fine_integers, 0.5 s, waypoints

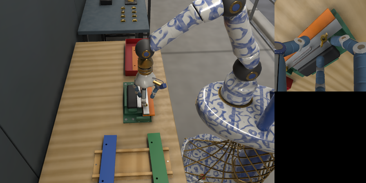R 447 211 89, -4 4 -100, 75 66 -1, 45, tips 0 -31 147, 26 16 147, -27 15 146. Base. Camera 237 869 822, 25 -66 -71, -94 -35 -1
44673,21117,8940,-12822,-28141,-256,4548,0,-3075,14662,2631,1559,14653,-2673,1548,14638,0,0,0

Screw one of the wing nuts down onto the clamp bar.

42802,21364,9054,-2683,-31315,-125,4756,0,-3074,14660,2679,1557,14651,-2696,1571,14633,9,4,-1
